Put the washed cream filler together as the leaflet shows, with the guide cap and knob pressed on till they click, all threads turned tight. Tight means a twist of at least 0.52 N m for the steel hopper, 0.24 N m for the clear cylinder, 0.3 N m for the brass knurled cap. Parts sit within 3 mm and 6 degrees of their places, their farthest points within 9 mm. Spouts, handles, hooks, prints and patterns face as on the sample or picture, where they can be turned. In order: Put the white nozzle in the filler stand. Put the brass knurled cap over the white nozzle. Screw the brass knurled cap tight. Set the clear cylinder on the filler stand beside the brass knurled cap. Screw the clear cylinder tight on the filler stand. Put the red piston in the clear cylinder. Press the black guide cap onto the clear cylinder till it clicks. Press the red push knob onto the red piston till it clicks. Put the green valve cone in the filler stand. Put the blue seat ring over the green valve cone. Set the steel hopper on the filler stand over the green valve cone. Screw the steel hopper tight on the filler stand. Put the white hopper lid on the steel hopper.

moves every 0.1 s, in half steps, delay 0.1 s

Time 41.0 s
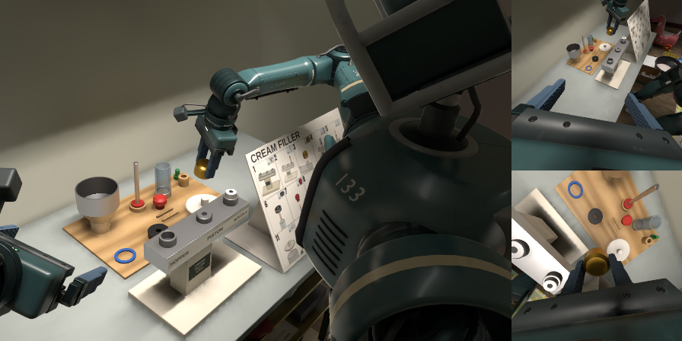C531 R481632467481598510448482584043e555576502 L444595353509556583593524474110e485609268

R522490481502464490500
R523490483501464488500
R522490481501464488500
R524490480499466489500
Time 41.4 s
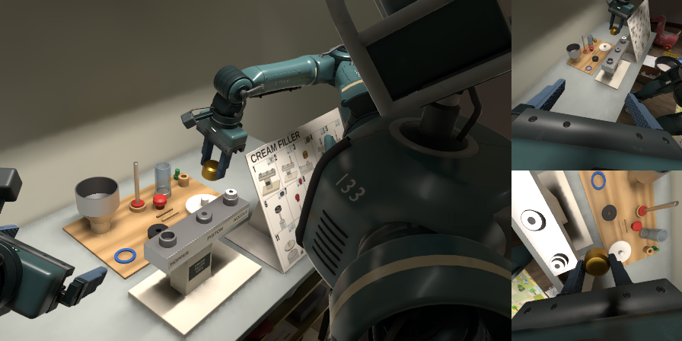C531 R485630463487599507426486566043e555576502 L444595353509556583593524474110e485609268

R525490479498464490500
R525490479497464488500
R527492478497464488500
R526494476498466490500
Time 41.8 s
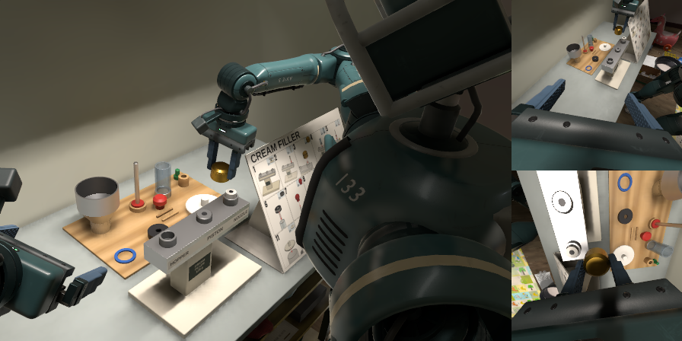C531 R491628459493600503411493544043e555576502 L444595353509556583593524474110e485609268

R525496479498468490500
R521500483497476493500
R515504486497486495500
R508504494499494498500
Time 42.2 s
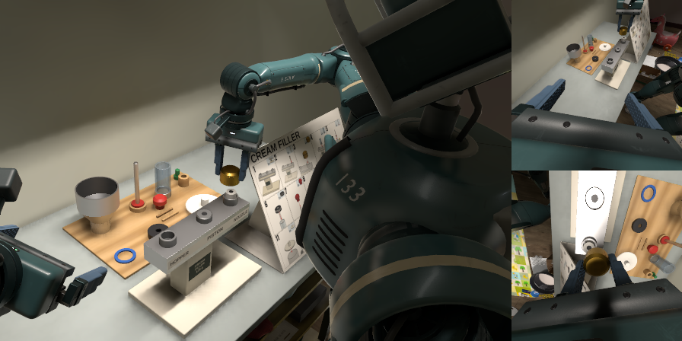C531 R496628455499600500403499525043e555576502 L444595353509556583593524474110e485609268

hold
R500500500
hold
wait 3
R498502487
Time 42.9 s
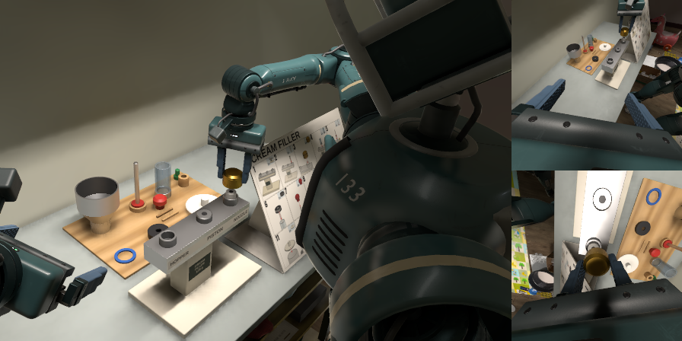C531 R496629454499600500403499524043e555576502 L444595353509556583593524474110e485609268

R498506477
R499512479
R498516486498500501500
R499518494
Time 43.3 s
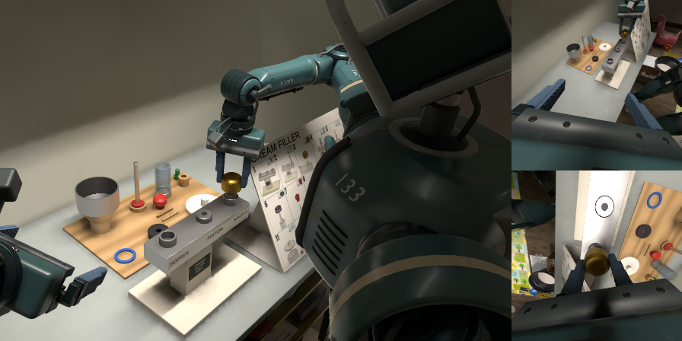C531 R496631451499600500403499524043e552576501 L444595353509556583593524474110e485609268

R501520497
R502522499
R500520500500504500500
R498512501500528500500
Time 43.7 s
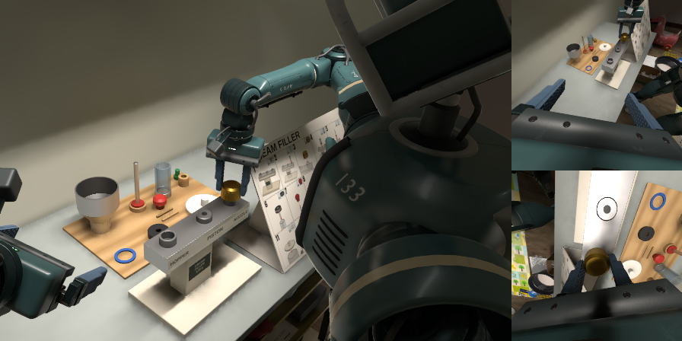C531 R496635450499600499403499524043e552577501 L444595353509556583593524474110e485609268

R500504500500556500500
R500502500501582502500
R500502500501600502500
R500502500501608502500
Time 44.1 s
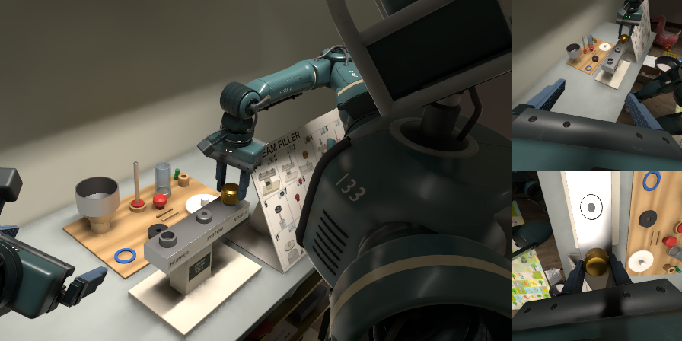C531 R496636450499600499423500564043e552577501 L444595353509556583593524474110e485609268

R500502500501610502500
R500502500501608502500
R499502498501608502500
R499502498503610501500
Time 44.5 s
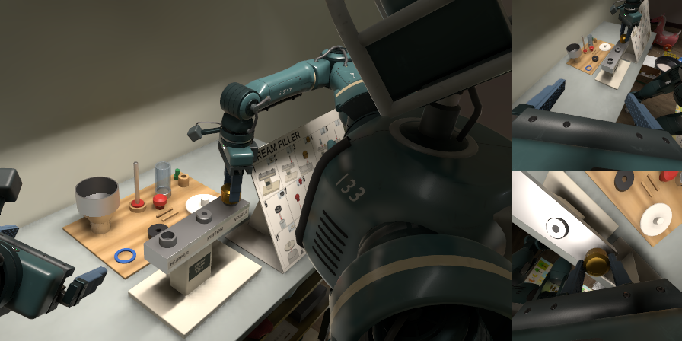C531 R496636450499600500492500600043e551577501 L444595353509556583593524474110e485609268

R500502500502610499500
R500502500500610500500
R500502500501610502500e494496501
R499502498500610500500
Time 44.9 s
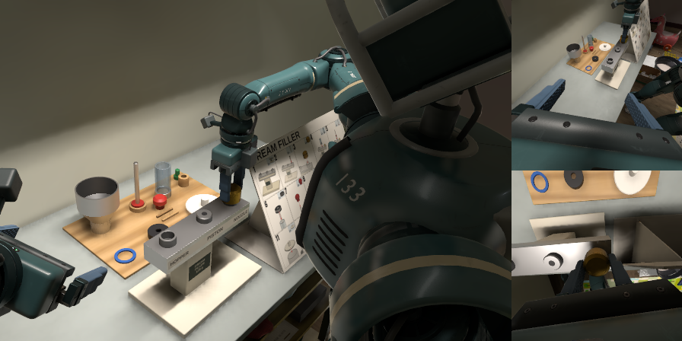C531 R496636450500600501566500575043e551577501 L444595353509556583593524474110e485609268

R499502498500610500500
R499502498500608500500
R499502498500606500500
R499502498500592500500
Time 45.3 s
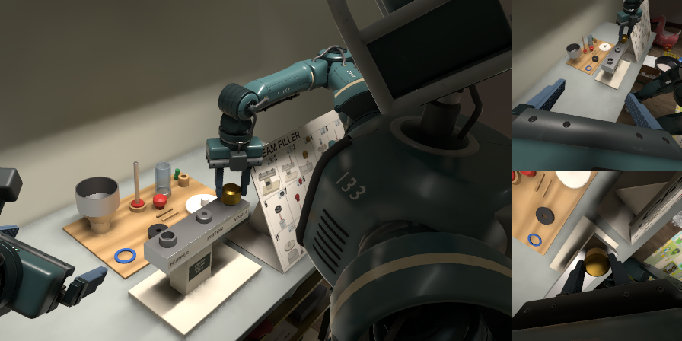C531 R496636450501600501600499506043e550577501 L444595353509556583593524474110e486609268

R499502498500574500500
R499502498500542500500
hold
R499502498500502500500
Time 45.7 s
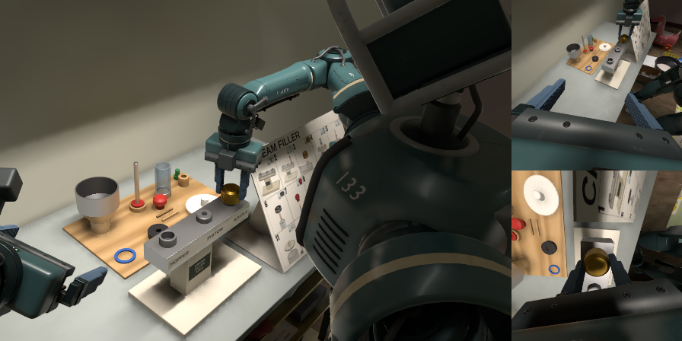C531 R496636450501600500593499462043e550577501 L444595353509556583593524474110e486609268

hold
R499502498500500500511
hold
hold
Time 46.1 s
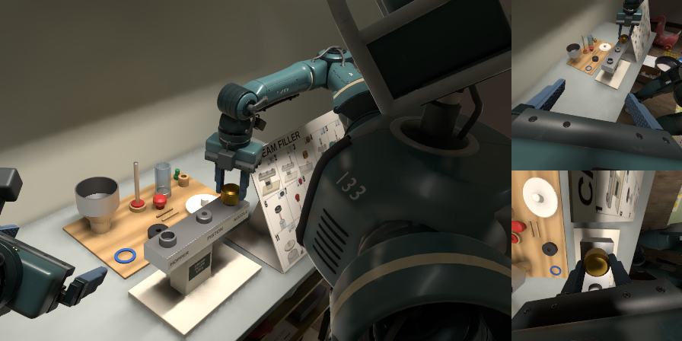C531 R496637450501600500592499462052e550577501 L444595353509556583593524474110e486609268

hold
R501500502501494502500
R501498502500470500500
R500498500500444500500
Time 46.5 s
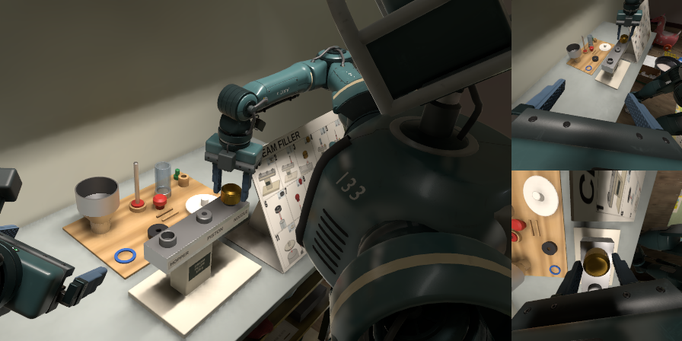C531 R496637450501600501595499470054e550577501 L444595353509556583593524474110e486609268

R500498500500416500500
R500500500500398500500
R502500499501392497500
R500500500502388499500
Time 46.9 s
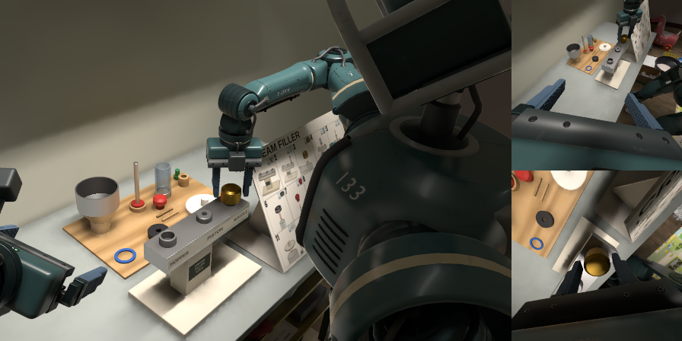C531 R496636450500600501593499537054e550578501 L444595353509556583593524474110e486609268

R500500500500388500500
R501500502499390498500
R501500502499390498500
R500500500500390500500
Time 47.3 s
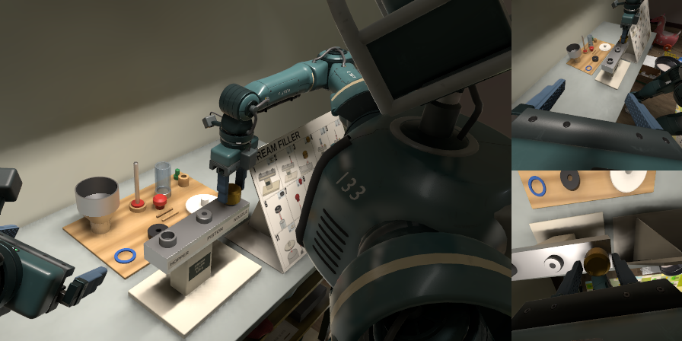C531 R496636450500600501537499593054e551578501 L444595353509556583593524474110e486609268

R500500500500388500500
R500500500500388500500
R500500500500388500500
R500500500500390500500
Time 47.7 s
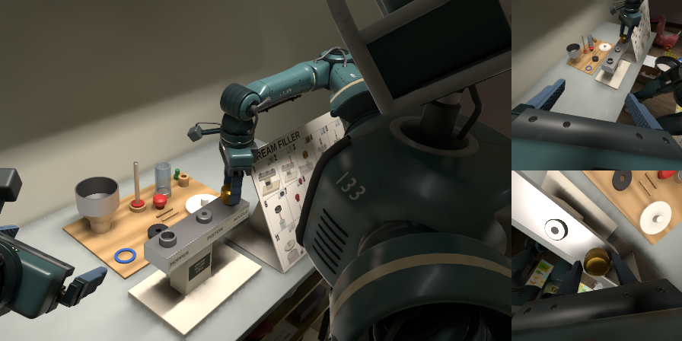C531 R496636450499600500457499590054e552578501 L444595353509556583593524474110e486609268

R498500501500388500500
R498500501499390498500
R500500500501390497500e498494501 Le500500500
R500500500502388499500
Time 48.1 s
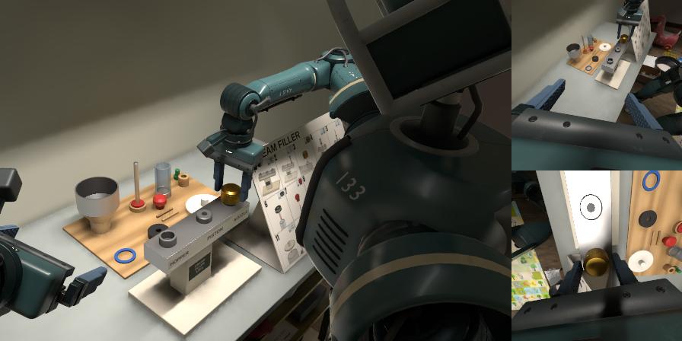C531 R496636450499600499405499531054e552578501 L444595353509556583593524474110e486609268

R499500498500388500500
R500500500499388498500
R500500500499388498500
R500500500500388500500
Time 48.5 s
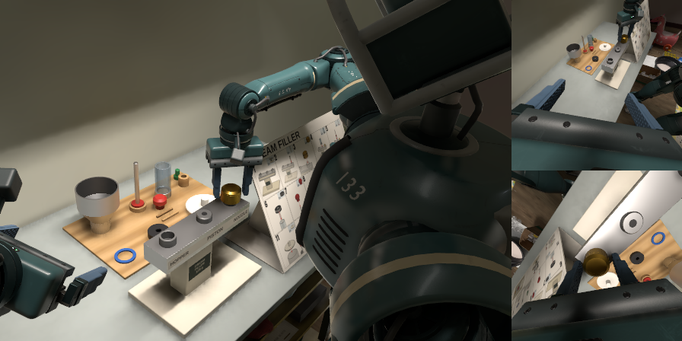C531 R496636450500600499413499452054e551577501 L444595353509556583593524474110e486609268

R500500500500390500500
R500500500500390500500
R500500500500388500500
R500500500502390499496
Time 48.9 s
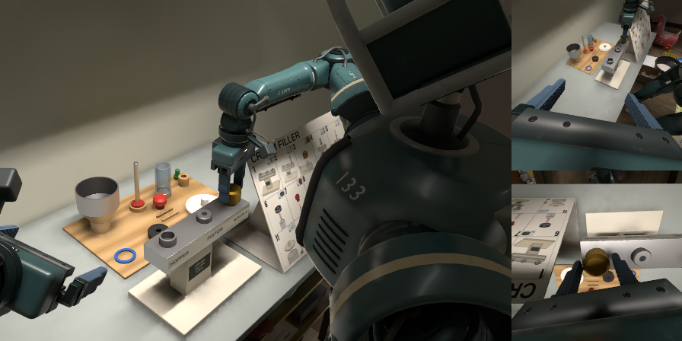C531 R496636450500600499476499403054e551578501 L444595353509556583593524474110e486609268

R499500498502406499500
R499500498499426498496
R500500500499458498500
R501500502500486500496
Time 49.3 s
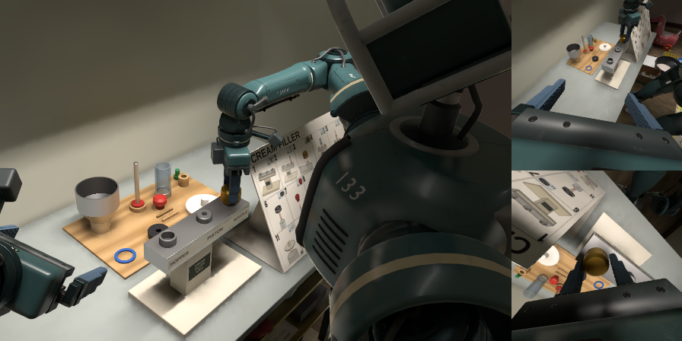C531 R496636450501600499529499404046e550578501 L444595353509556583593524474110e486609268

hold
R500500500500504500496
R500500500500528500500
R500500500500558500500
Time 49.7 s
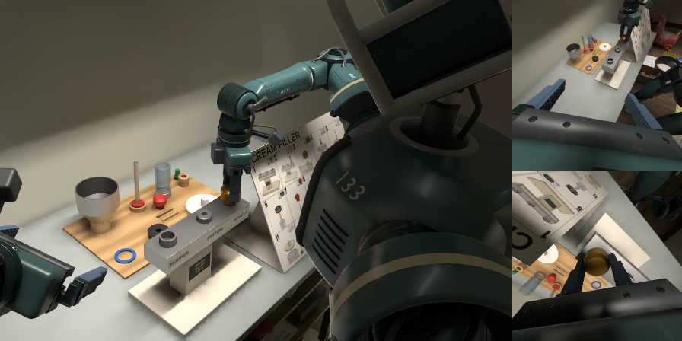C531 R496636450501600499522499402044e550578501 L444595353509556583593524474110e486609268

R500500500500584500500e501494502
R500502500501600502500
R500502500501608502500
R500502500500612500500
